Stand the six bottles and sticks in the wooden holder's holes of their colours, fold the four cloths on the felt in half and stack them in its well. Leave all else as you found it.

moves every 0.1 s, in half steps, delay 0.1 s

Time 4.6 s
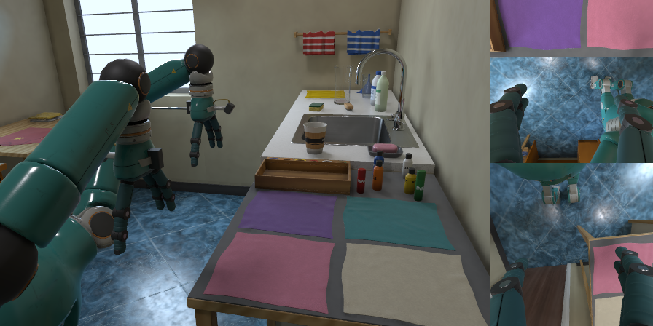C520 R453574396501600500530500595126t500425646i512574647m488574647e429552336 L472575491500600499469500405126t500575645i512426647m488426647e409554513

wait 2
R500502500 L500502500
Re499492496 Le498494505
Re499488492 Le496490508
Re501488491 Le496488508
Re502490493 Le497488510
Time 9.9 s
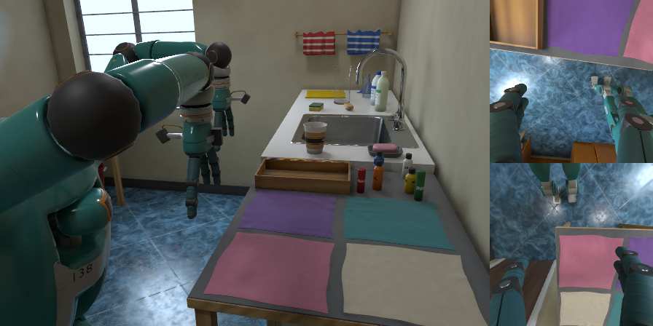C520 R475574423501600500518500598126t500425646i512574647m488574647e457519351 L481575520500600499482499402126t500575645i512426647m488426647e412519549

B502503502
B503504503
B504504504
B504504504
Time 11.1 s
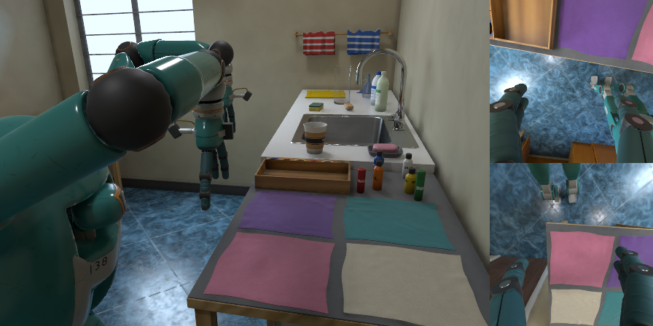C520 R482574432501600500513500599126t500425646i512574647m488574647e467519360 L484575530500600499486500401126t500575645i512426647m488426647e413519556

B506508508
B507508508
B507508508
B507508507
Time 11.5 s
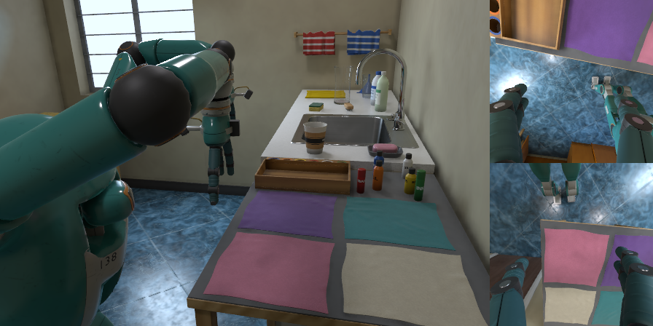C520 R485574438501600500511500599126t500425646i512574647m488574647e472518365 L484575535500600499489499401126t500575645i512426647m488426647e413519560

B507508507
B507508507
B507508508
B506507507
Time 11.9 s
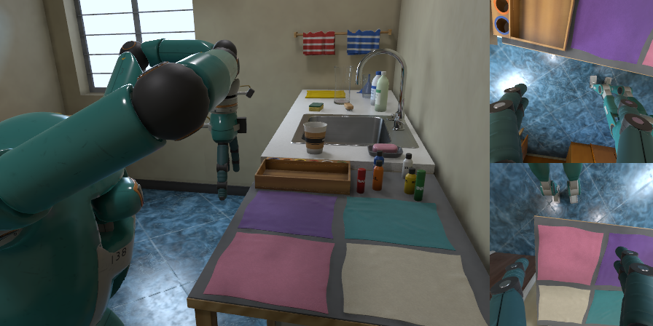C520 R488574443501600500509500600126t500425646i512574647m488574647e477519370 L486575540500600499491500400126t500575645i512426647m488426647e414519563

B506507507
B506507506
B505506506
B505506506
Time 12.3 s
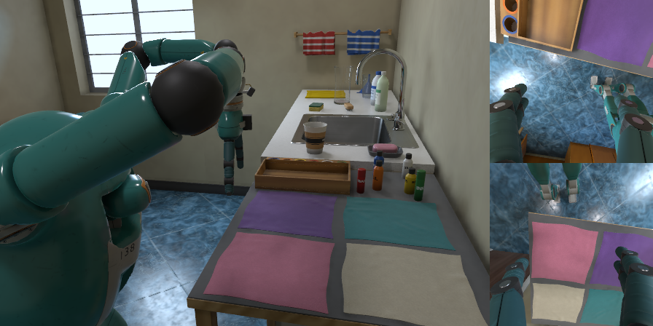C520 R491574448501600500507500600126t500425646i512574647m488574647e481518375 L486575545500600499493500400126t500575645i512426647m488426647e414519566

B505506505
B504505504
B503504504
B503503504
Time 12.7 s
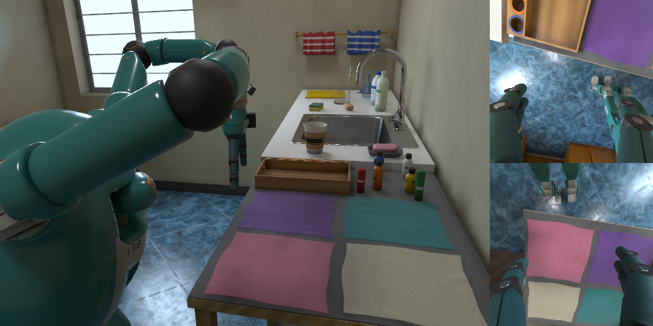C520 R493574451501600500505500600126t500425646i512574647m488574647e484519378 L487576548500600499494499400126t500575645i512426647m488426647e414519569

B503503503
B502502502
B501502501
hold
